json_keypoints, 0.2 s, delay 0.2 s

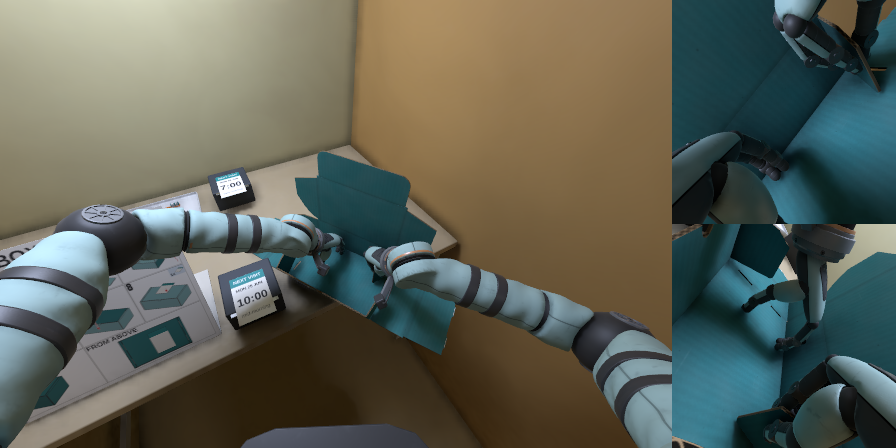R 485 -119 844, 15 -19 -97, 85 52 3, 0, tips 11 31 104, 17 40 105, 3 40 104. L 544 -6 815, 1 -1 -100, -75 66 -2, 62, tips 11 -2 105, 18 -76 105, 4 -77 106. Base. Head -2 40. Camera 131 -2 1383, 69 -3 -72, -3 -100 0
{"right": {"points": [466.7, -95.9, 959.9, 476.4, -123.8, 843.2, 493.5, -113.4, 843.8], "thumb": [10.7, 31.1, 103.9], "index": [17.3, 40.1, 104.8], "middle": [2.7, 40.4, 103.8]}, "left": {"points": [543.0, -4.5, 935.3, 513.6, 20.7, 814.5, 575.3, -33.1, 816.0], "thumb": [10.8, -1.9, 104.5], "index": [17.6, -76.4, 105.5], "middle": [3.7, -76.5, 105.8]}, "base": [0.0, 0.0, 0.000], "head": [-0.034, 0.695]}

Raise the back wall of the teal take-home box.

{"right": {"points": [500.3, -120.3, 948.2, 512.1, -147.6, 831.5, 528.0, -135.2, 831.9], "thumb": [17.1, 63.7, 85.9], "index": [15.5, 19.0, 92.1], "middle": [4.0, 30.7, 98.7]}, "left": {"points": [563.6, -16.5, 933.4, 531.0, 5.0, 812.7, 598.7, -41.4, 814.1], "thumb": [11.8, -2.1, 104.6], "index": [17.7, -76.3, 105.5], "middle": [4.1, -77.7, 106.4]}, "base": [0.2, -0.1, 0.000]}
